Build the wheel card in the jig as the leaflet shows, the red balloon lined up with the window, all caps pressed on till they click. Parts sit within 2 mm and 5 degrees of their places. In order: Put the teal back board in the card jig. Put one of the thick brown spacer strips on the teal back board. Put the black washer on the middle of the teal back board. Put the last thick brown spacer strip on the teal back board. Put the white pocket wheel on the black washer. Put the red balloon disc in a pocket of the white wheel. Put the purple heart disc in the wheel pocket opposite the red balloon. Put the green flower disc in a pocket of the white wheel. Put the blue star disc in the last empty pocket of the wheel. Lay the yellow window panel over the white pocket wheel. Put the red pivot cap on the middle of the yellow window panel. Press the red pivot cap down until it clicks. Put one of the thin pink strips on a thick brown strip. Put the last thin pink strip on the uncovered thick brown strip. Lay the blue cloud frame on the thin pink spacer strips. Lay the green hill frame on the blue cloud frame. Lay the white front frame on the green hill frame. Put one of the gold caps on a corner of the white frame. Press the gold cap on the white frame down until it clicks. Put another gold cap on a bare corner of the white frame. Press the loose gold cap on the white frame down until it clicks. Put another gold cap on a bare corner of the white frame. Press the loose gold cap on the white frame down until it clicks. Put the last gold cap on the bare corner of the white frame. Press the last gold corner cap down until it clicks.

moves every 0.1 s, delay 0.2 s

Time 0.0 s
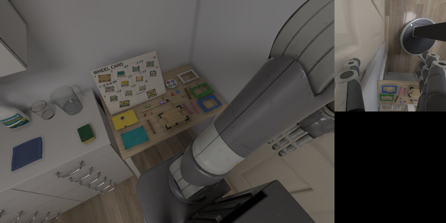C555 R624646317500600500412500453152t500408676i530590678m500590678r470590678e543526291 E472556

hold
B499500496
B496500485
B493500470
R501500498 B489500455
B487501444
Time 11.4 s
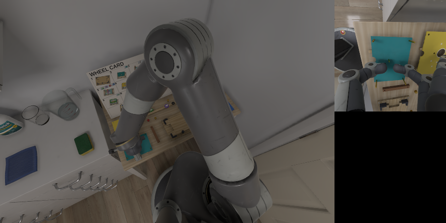C562 R450706304494599514462485591013t500480658i530623659m500517660r470623659e498549304 E520562

R500509499
R500507500
R500504501
hold
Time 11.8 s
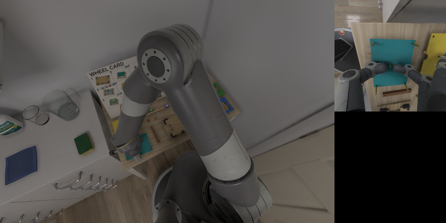C562 R450709304494599514462485591013t500480658i530623659m500517660r470623659e495551305 E520562

hold
hold
R500500499t500506500i500502498m500495500r500502498
R500501499
R500501500m500495500
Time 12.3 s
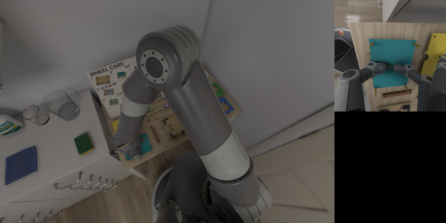C562 R449710304494599514462485591010t500482658i530622659m500515660r470622659e495552305 E520562

Rt500504500m500495500
Rt500504500m500495500
Rm500498500
Rt500500499m500498498
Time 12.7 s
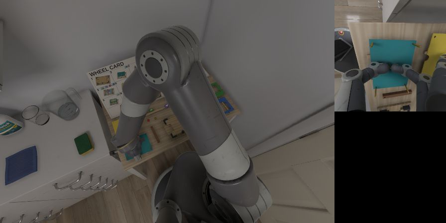C562 R449710304494599514462485591001t500487659i530622660m500511661r470622660e494552305 E520562

Rt500501498i500500499m500494496r500500499
Rt500503496i500496504m500491494r500496504
Rt500504497i500492506r500492506
R500498500t500505497i500492506m500492496r500492506
R500495500i500492506r500492506
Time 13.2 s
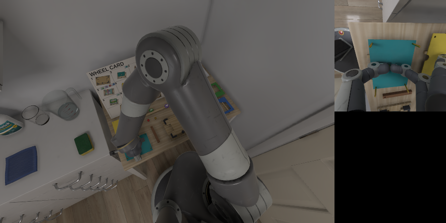C562 R450710304494599514462485591000t500487657i530615665m500509659r470615665e494552305 E520562

R501489500i500492505r500492505
R503484501i500493504r500493505
R513480507
R526479513500499500500i500494503r500496502
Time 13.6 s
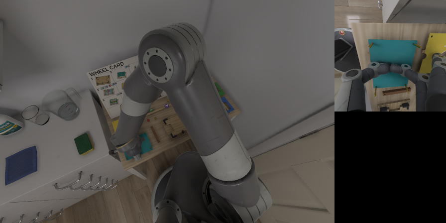C562 R450705304494599514462485591000t500487657i530607671m500509659r470607670e498549304 E520562

R539486521i500493504r500501499
R549495527499499500500
R553499529499498500500i500494503r500498501
R553500530
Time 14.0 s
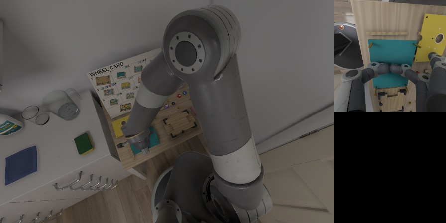C562 R469699314494599514460485590000t500487657i530599675m500509659r470607671e511541303 E520562

R553500529500499499500
R553500529500499499500i500498501r500497502
R551500528501499499500
R548500525
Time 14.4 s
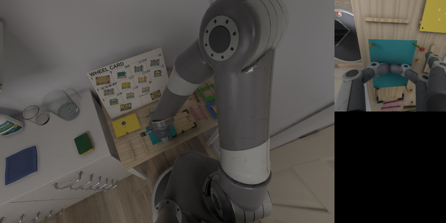C562 R493699327494599513458485590000t500487657i530596676m500509659r470602674e526538304 E520562

R540500522500499500500
R533502519i500499500r500501499
R522507512
R511510506
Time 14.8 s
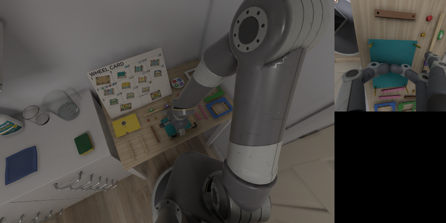C562 R508700336493599513457485589000t500487657i530595676m500509659r470601674e537538306 E520562

R503507503r500498501
hold
hold
hold
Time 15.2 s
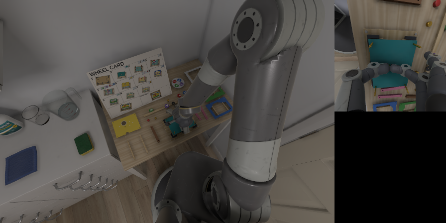C562 R511703337493599513457485589000t500487657i530594676m500509659r470601674e536540308 E520562

R500500501499500499500
R499501501497500498500e507503505
R499502500496500498500e510505507
R499502500497500499500
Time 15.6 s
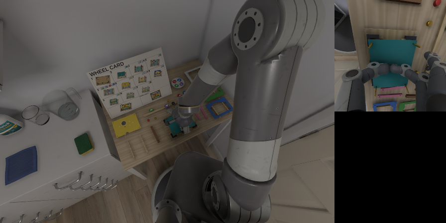C562 R511703338495599511457488589000t500487657i530594676m500509659r470600675e538540309 E520562

R500504499498500500500
R500506499499500500500
R500507500
R500507500
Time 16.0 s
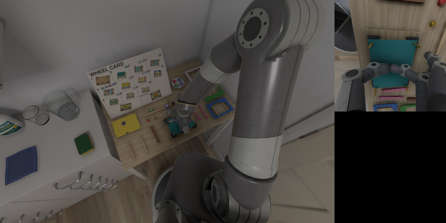C562 R511705337496600508456491590000t500487657i530594676m500509659r470600675e540543312 E520562

R501505501
R502502501
R502501501
R500502500
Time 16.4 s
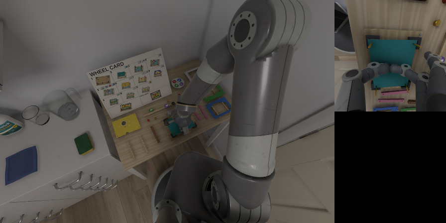C562 R511707338496600508456491590000t500487657i530594676m500509659r470600675e538544313 E520562

R500502501
R499501502
R499502502501500500500e492500500
R500502500502500499500e483499498
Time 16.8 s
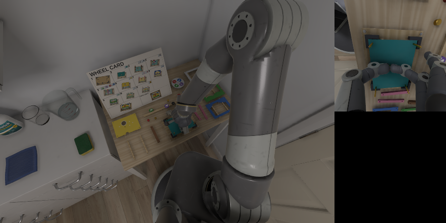C562 R511708338496600508456491590000t500487657i530594676m500509659r470600675e537545314 E520562

Re487498497
R500500500501500500500e495500499
Re499500500
hold
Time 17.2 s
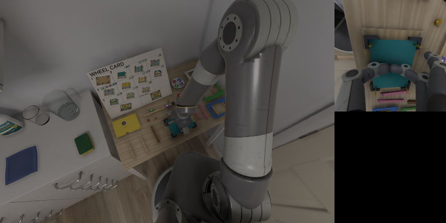C562 R511708338497599510456489589000t500487657i530594676m500509659r470600675e532544313 E520562

hold
R500501500t500503499m500495498r500499500
Rt500501499m500498499
Rt500499500m500501500r500501500
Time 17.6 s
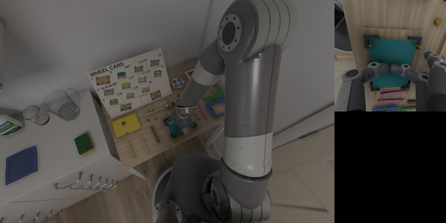C562 R511709338497599510456489589000t500487657i530594676m500509659r470599675e532544313 E520562

R500500500t500498500m500502500r500501500
R500497500t500496500m500503500
R500493500t500495500m500504500
R499487500500499500500t500494500i500515492m500506500r500512493
R497482499500497500500t500496501i500517491r500518488
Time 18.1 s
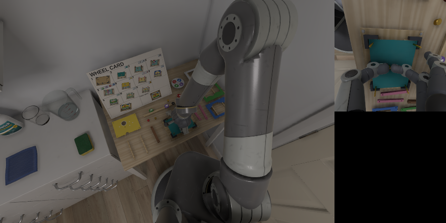C562 R511708338497599510456489589004t500484657i530594676m500512660r470600675e534543312 E520562

R488484496499487499500i500517490
R477490493499476497500i500516489
R471496492499468497500i500514489r500506495
R469499491498463497500
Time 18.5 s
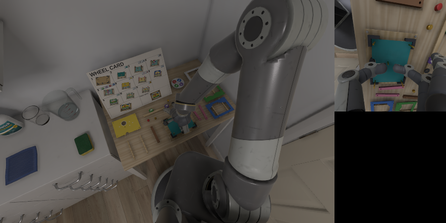C562 R507701337497599509444490582014t500480658i530611667m500517660r470614666e540541310 E520562

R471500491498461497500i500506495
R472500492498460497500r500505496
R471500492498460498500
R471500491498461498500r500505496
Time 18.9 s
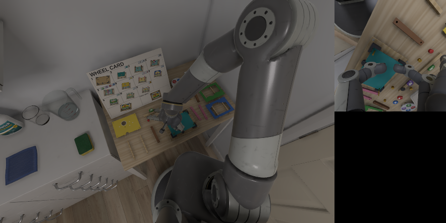C562 R492700333498600505405496531014t500479658i530624657m500517660r470615665e540545314 E520562

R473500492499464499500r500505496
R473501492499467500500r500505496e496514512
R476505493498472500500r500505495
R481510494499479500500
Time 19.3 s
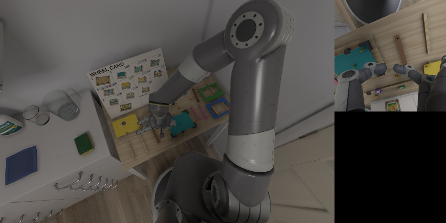C562 R482700329498600502402499482014t500479658i530624657m500517660r470620661e538550320 E520562

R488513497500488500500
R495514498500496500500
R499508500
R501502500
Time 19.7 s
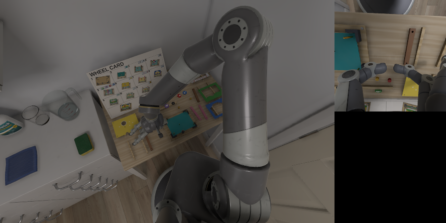C562 R474705327499600500410499456014t500480658i530624657m500517660r470624657e533556324 E520562

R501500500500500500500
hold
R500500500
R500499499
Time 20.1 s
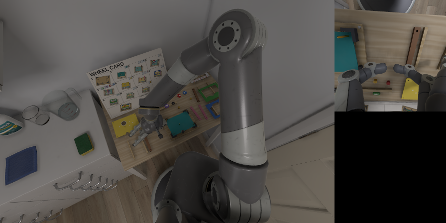C562 R474706327499600500410499456014t500480658i530624657m500517660r470624657e533557325 E520562

R498494497
R496489494499501501500
R489492486498501504500
R483498479497502506500
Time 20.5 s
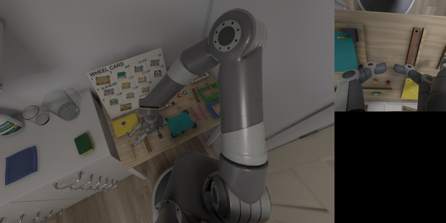C562 R473705326498600499410498456014t500480658i530624657m500517660r470624657e533555323 E520562

R482501478497502506500
R484502480497502506500
R490506486
R495509493499500502500
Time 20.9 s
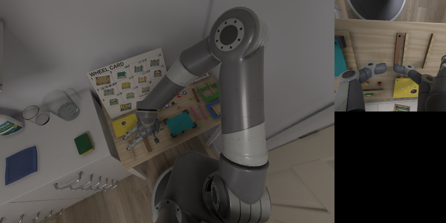C562 R466704318490599496410489459014t500480658i530624657m500517660r470624657e532555323 E520562

R498507498
hold
hold
R500499499
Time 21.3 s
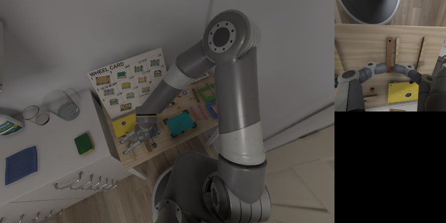C562 R464706315487599494410486459014t500480658i530624657m500517660r470624657e530557324 E520562

R500500499
R500505500
R500510500
R500512500
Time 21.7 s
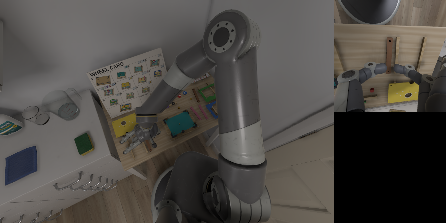C562 R464707315487599494410486459014t500480658i530624657m500517660r470624657e529558325 E520562

R500510500
R500505500
hold
hold
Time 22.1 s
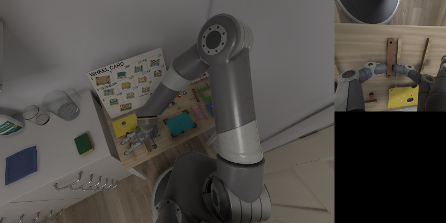C562 R464711315487599494410486459014t500480658i530624657m500517660r470624657e526560326 E520562

hold
R500501500t500505500m500495500
hold
Rt500505500
R500500500t500504500m500495500
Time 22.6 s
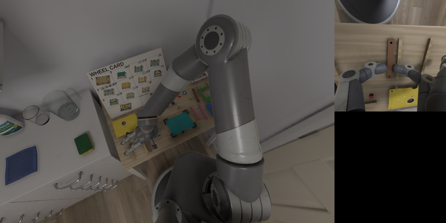C562 R464712315487599494410486459007t500483658i530624657m500514660r470624657e526560326 E520562

Rt500499499m500499499
Rt500500499i500496503m500497498r500496503
Ri500493506r500495504
Rt500502499i500493506m500497499r500495504
